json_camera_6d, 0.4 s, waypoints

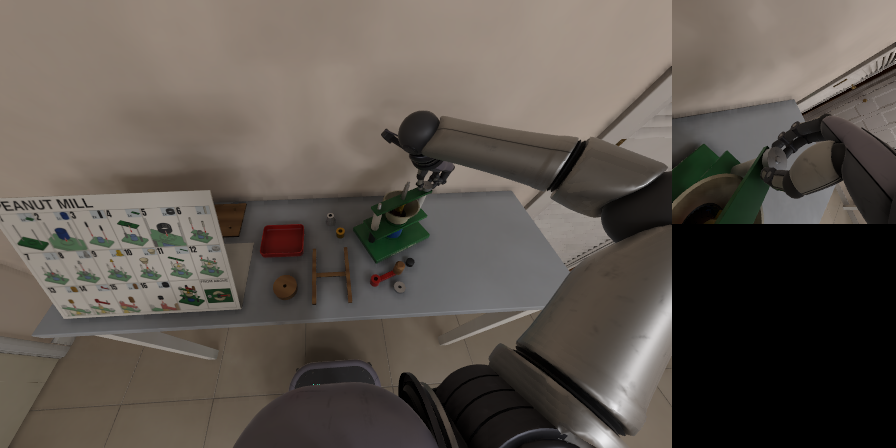R 226 -97 561, 1 59 81, 90 -36 25, 21, tips 14 24 104, 21 57 105, 5 57 105, -9 34 52. Base. Head -4 54. Camera 574, 0 -59 -81
{"arm": {"position": [0.226, -0.097, 0.561], "rotation": [-0.437, -0.726, 0.531, 0.899, -0.356, 0.253], "gripper": 0.021, "thumb": [0.014, 0.024, 0.104], "index": [0.021, 0.057, 0.105], "middle": [0.005, 0.057, 0.105], "ring": [-0.009, 0.034, 0.052]}, "base": [0.000, 0.000, 0.000], "head": [-0.066, 0.942]}

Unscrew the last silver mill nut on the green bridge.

{"arm": {"position": [0.227, -0.098, 0.561], "rotation": [-0.976, -0.173, 0.131, 0.217, -0.789, 0.575], "gripper": 0.006, "thumb": [0.015, 0.046, 0.095], "index": [0.019, 0.045, 0.101], "middle": [0.005, 0.044, 0.100], "ring": [-0.009, 0.034, 0.049]}, "base": [0.000, 0.000, 0.000], "head": [-0.066, 0.942]}
